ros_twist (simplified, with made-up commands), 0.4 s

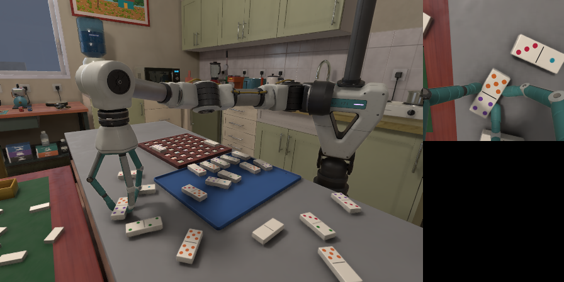R 770 -405 19, 0 0 -100, -65 76 0, 29, tips 0 -26 199, 15 12 197, -14 12 197. Base. Camera 1035 11 330, -80 -52 -30, -55 84 2

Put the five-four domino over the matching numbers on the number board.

twist: {linear: {x: -0.067, y: -0.027, z: 0.102}, angular: {x: 0.00, y: 0.00, z: -0.20}}
gripper: {position: 0.013}
thumb: {thumb_x: 0.000, thumb_y: 0.002, thumb_z: 0.000}
index: {index_x: -0.006, index_y: -0.004, index_z: 0.000}
middle: {middle_x: 0.012, middle_y: -0.003, middle_z: -0.003}
cmd_vel: {linear: {x: 0.000, y: 0.000}, angular: {z: 0.000}}
